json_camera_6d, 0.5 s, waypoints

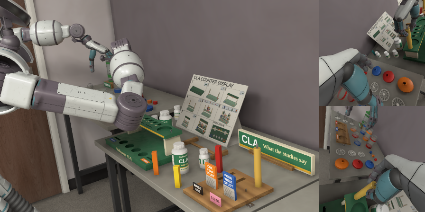R -153 -92 1981, 13 95 30, 14 -31 94, 14, tips 22 39 153, 33 74 154, 9 73 155. L -325 -216 2229, 10 95 29, -99 8 9, 98, tips 22 1 154, 34 -117 155, 9 -117 154. Base. Camera 744, -10 -95 -29
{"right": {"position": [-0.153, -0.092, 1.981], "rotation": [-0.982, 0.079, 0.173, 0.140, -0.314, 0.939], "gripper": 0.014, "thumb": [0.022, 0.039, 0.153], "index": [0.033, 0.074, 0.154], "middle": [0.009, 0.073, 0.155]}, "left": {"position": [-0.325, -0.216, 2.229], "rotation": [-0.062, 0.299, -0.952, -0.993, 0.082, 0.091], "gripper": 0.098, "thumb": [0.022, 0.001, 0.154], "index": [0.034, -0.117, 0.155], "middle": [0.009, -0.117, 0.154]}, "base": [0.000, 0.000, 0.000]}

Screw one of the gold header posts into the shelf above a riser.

{"right": {"position": [-0.153, -0.092, 1.981], "rotation": [-0.461, -0.210, 0.862, 0.879, -0.241, 0.411], "gripper": 0.000, "thumb": [0.022, 0.067, 0.143], "index": [0.031, 0.062, 0.150], "middle": [0.008, 0.056, 0.146]}, "left": {"position": [-0.325, -0.216, 2.228], "rotation": [-0.055, 0.300, -0.952, -0.993, 0.083, 0.084], "gripper": 0.098, "thumb": [0.022, 0.002, 0.154], "index": [0.034, -0.117, 0.155], "middle": [0.009, -0.117, 0.154]}, "base": [0.000, 0.000, 0.000]}
